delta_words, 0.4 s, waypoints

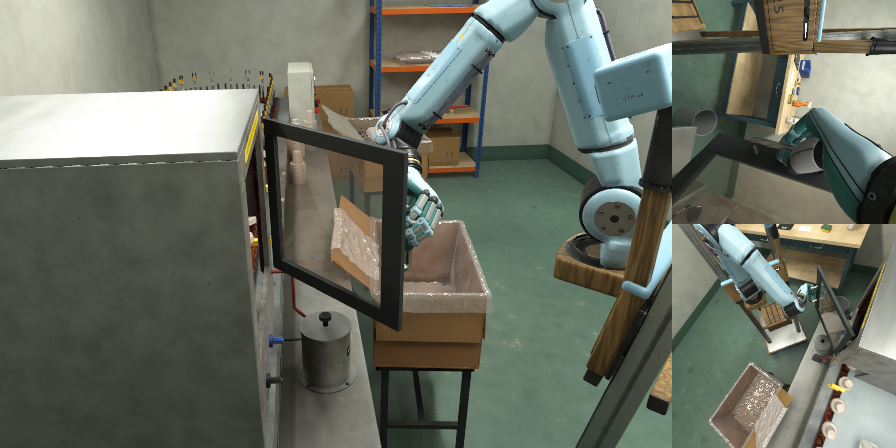R 117 430 883, -47 65 -60, 79 0 -61, 0, tips 13 43 123, 18 52 124, 5 49 122, -12 50 122, -28 51 109. Camera 1574, -1 41 91, 100 2 0

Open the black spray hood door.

R right 58 away 107 tipnear 3 ccw 5 tipleft 2t507531483i502484492m500496498r499498499l500500500
